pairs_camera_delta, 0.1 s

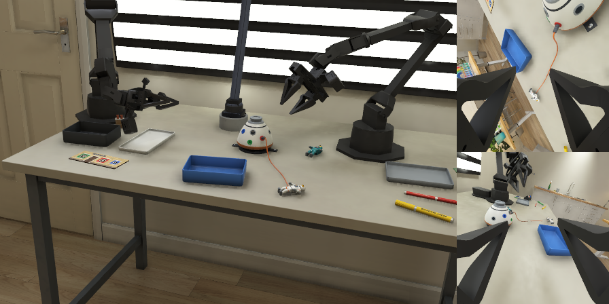R -170 -145 1452, 95 17 -27, -27 2 -96, 66. L 172 -130 1413, -63 78 -3, 62 53 58, 45. Camera 542, 3 -93 -36

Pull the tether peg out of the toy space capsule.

R: rotation rx=+0.0 ry=+0.0 rz=-0.1 | L: position x=-14 y=+13 z=+17 rotation rx=-0.8 ry=+6.8 rz=-3.7
